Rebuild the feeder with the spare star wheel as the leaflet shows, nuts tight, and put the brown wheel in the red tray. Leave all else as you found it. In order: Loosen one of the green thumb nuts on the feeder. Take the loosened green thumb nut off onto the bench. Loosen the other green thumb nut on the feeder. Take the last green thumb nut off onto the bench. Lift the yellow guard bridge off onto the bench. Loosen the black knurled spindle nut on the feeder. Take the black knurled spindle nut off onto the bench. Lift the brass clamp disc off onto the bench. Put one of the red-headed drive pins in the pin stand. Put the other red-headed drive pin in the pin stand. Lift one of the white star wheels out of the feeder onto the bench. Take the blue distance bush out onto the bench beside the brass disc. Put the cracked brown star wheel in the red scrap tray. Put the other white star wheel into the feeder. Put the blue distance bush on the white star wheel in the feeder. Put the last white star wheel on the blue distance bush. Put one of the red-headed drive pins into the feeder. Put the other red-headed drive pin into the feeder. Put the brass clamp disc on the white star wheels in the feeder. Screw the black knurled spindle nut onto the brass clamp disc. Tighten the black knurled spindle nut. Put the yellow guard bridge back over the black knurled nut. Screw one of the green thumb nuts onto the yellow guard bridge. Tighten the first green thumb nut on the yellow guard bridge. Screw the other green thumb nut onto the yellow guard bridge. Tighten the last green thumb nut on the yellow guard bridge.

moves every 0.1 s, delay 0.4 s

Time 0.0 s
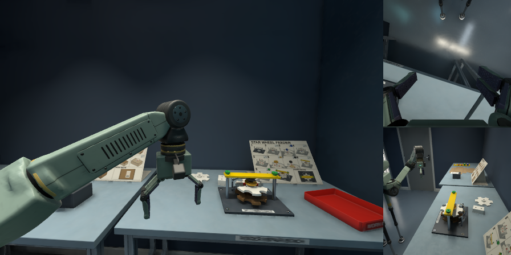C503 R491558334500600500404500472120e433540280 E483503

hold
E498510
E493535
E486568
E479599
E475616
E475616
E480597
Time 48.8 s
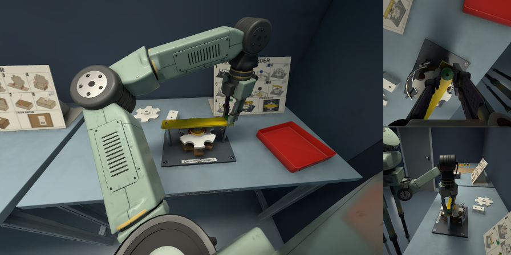C544 R538576347500600500562500422024e456537316 E475543

R500499498500445500500e500500500
R500499498500445500500e500499499
R500499498500444500500e500500500
R500499498500445500500e500500500
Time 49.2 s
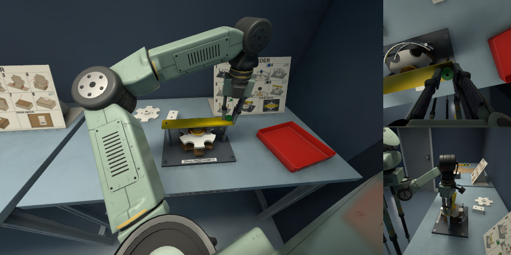C544 R538576347500600500600500492024e456538317 E475543

R501499499500446500500e500497498
R501499499500444500500
R501499499500448500500e499493495
R500499499500468500500e499503502
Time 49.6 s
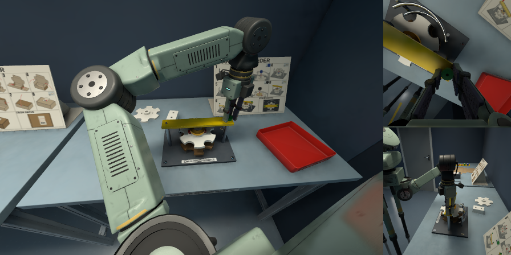C544 R538576346500600500574500567024e456538317 E475543

R500499499500488500500
hold
hold
R500500500500500500500
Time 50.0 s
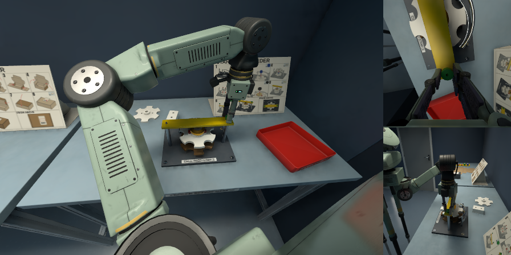C544 R538576346500600500508500600024e456535315 E475543

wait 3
R500500499500523500510
R500499499500546500500
R501499499500556500500e502526516
R501500500500557500500
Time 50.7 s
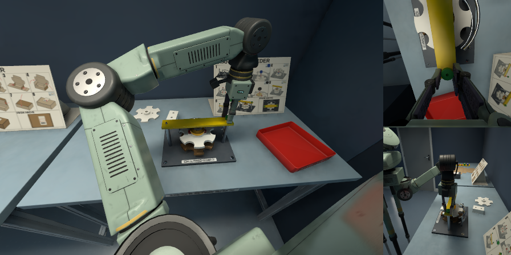C544 R538576346500600500503500600024e456536316 E475543

R500501500500557500500e503515509
R500500500500556500500e501506503
R500500500500557500500e499499499
R500500500500557500500e500499500
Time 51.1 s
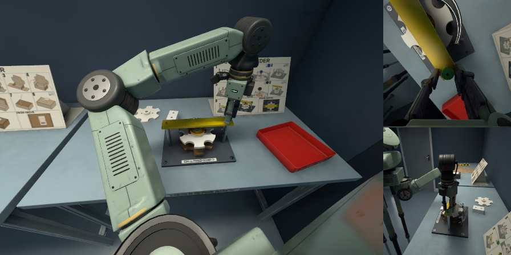C544 R538575346500600500552500585035e456542320 E475543

R500500500500557500500e501498500
R500500500500556500500e501503502
R500500500500556500500e501501501
R500500500500556500500e500498499
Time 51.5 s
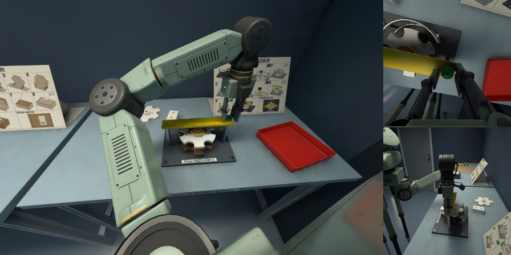C544 R538576346500600500598500519035e457546322 E475543

R500500500500556500500e501500500
R500500500500557500500e500498499
R500500500500557500500e500500500
R500500500500556500500e500498499
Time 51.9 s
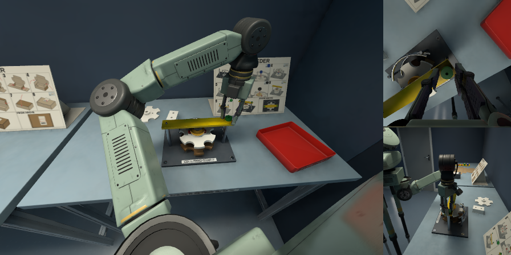C544 R538576346500600500580500440035e457547322 E475543

R500500500500556500500e501503502
R500500500500555500500e501501501
R500500500500556500500e500498499
R500500500500556500500e500500500
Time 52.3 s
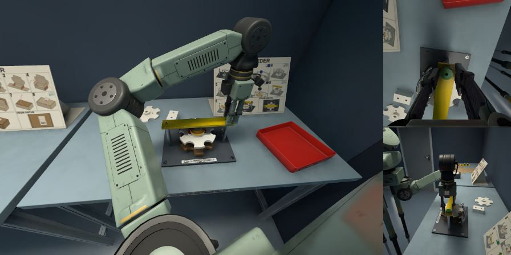C544 R538576346500600500511500401035e457546322 E475543

R500500500500556500500e500498499
R500501500500556500500e501499500
R500500500500557500500e500499499
R500500500500556500500e501503502
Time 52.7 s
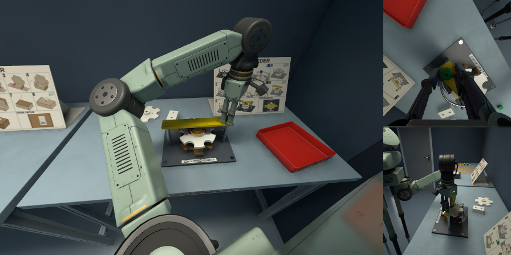C544 R538576346500600500435500424035e457546322 E475543

R500500500500556500500e501501501
R500500500500555500500e501503502
R500500500500556500500e501501501
R500500500500553500500
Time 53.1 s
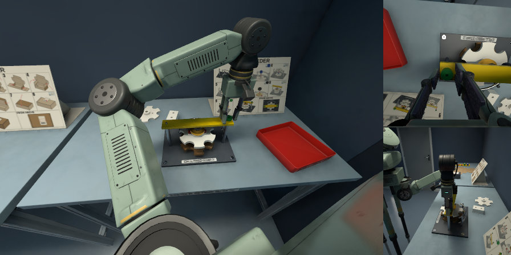C544 R538576346500600500400500497035e457546322 E475543

R500500500500533500500
hold
R500500500500502500500
hold
